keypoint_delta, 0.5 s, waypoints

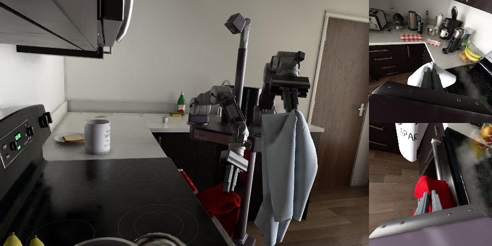R 198 445 932, -21 76 -61, -81 -49 -32, 11. L 315 103 742, -15 58 -80, -98 0 19, 5. Camera 1354, 1 20 98, 100 -7 0

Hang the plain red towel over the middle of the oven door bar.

R514593502497501503502508509 L500500500504500499495500501
